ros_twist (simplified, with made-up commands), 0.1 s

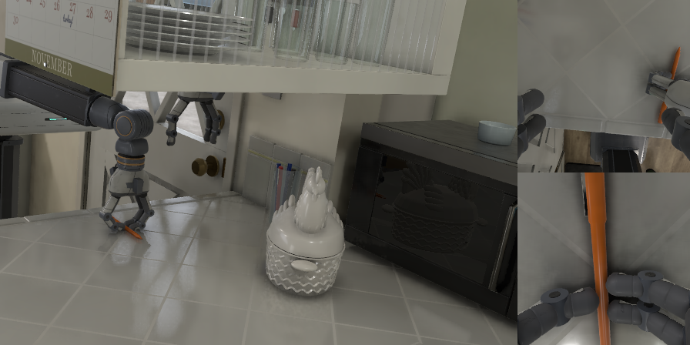R 661 25 908, 1 0 -100, 6 100 0, 5, tips 0 -12 128, 12 10 129, -12 10 130. L 683 170 1122, 0 0 -100, 0 -100 0, 98, tips 0 58 146, 12 -57 147, -12 -57 147. Camera 1768 -738 1436, -66 70 -26, 70 71 13

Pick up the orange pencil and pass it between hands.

right_twist: {linear: {x: 0.000, y: 0.001, z: 0.009}, angular: {x: 0.00, y: 0.00, z: 0.00}}
right_gripper: {position: 0.000}
right_thumb: {thumb_x: 0.000, thumb_y: 0.010, thumb_z: -0.001}
right_index: {index_x: 0.000, index_y: 0.000, index_z: 0.000}
right_middle: {middle_x: 0.000, middle_y: 0.000, middle_z: 0.000}
left_twist: {linear: {x: 0.000, y: 0.000, z: 0.000}, angular: {x: 0.00, y: 0.00, z: 0.00}}
left_gripper: {position: 0.087}
left_thumb: {thumb_x: 0.000, thumb_y: -0.066, thumb_z: 0.000}
left_index: {index_x: 0.000, index_y: 0.057, index_z: 0.000}
left_middle: {middle_x: 0.000, middle_y: 0.057, middle_z: 0.000}
